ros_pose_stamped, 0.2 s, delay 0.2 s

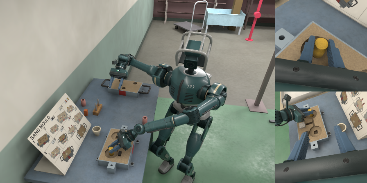R 463 -300 318, 75 34 -57, 41 -91 0, 54. L 704 -102 84, 72 -45 -53, -54 -84 -1, 26. Base. Camera 1255 572 1067, -63 -54 -56, -65 76 1
right_pose: {position: {x: 0.4631, y: -0.3002, z: 0.3179}, orientation: {x: -0.867, y: -0.185, z: -0.453, w: 0.099}}
right_gripper: {position: 0.0537}
left_pose: {position: {x: 0.7039, y: -0.1024, z: 0.0836}, orientation: {x: 0.839, y: -0.248, z: 0.465, w: 0.132}}
left_gripper: {position: 0.0263}
base: {forward: 0.0000, left: 0.0000, turn_left: 0.000}

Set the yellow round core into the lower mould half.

right_pose: {position: {x: 0.4633, y: -0.3001, z: 0.3178}, orientation: {x: -0.867, y: -0.185, z: -0.453, w: 0.099}}
left_pose: {position: {x: 0.7040, y: -0.1020, z: 0.0741}, orientation: {x: 0.839, y: -0.248, z: 0.466, w: 0.132}}
left_gripper: {position: 0.0159}
base: {forward: -0.0001, left: 0.0000, turn_left: 0.000}
